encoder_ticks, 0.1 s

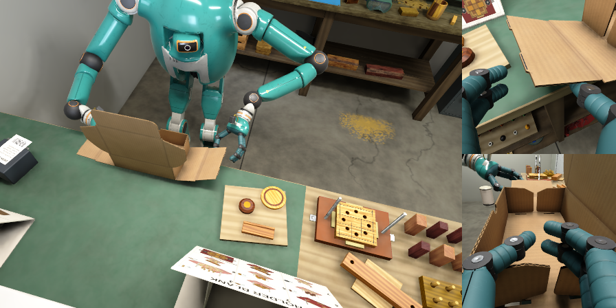R joints 40 38 -15 82 119 -62 5, 537 -104 83, 19 97 -13, 98 -18 9, 7, tips 0 -12 145, 12 13 146, -12 9 145. L joints 32 77 -41 126 1 -37 150, 516 257 59, 84 -28 -47, -42 -88 -23, 70, tips 0 44 146, 12 -43 146, -12 -44 146. Torso joints 444. Base. Camera 1192 344 962, -60 -6 -80, -18 98 7
2504,2479,1879,2980,3403,1342,2106,7,0,-12,145,12,13,146,-12,9,145,2407,2927,1580,3484,2064,1631,3750,70,0,44,146,12,-43,146,-12,-44,146,444,0,0,2048

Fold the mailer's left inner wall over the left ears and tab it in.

2497,2463,1881,2959,3403,1336,2071,10,0,-14,145,12,14,146,-12,12,146,2490,2959,1564,3516,2202,1618,3725,70,0,44,146,12,-43,147,-12,-43,146,443,0,0,2048
